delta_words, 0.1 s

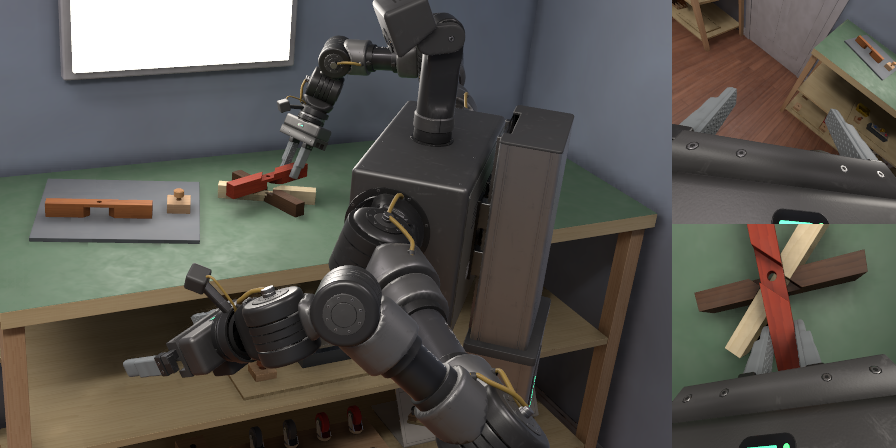R -36 928 2217, -32 89 -31, -70 -1 71, 26. L -155 711 1116, -68 50 54, 58 -10 81, 110. Base. Camera 983, 3 43 90, 100 -8 0

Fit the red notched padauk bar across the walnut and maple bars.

R down 6 near 1 tipaway 0 close 26 L right 0 B500500500
